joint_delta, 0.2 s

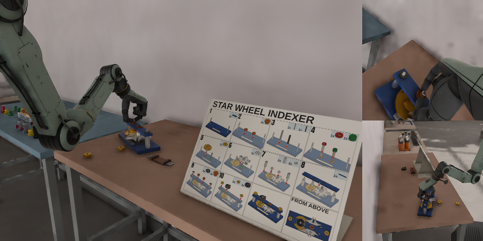R joints -41 17 106 -12 -88 17, 537 362 88, 0 0 -100, 94 34 0, 10, tips 23 35 130, 25 73 131, 8 55 76, -13 51 67. Torso joints 677. Base. Camera 106 -821 442, 47 84 -27, 87 -50 -1

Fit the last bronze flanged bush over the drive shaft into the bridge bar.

R498494509497497502490t500511495i501490495m500500500r500500500 B500500500
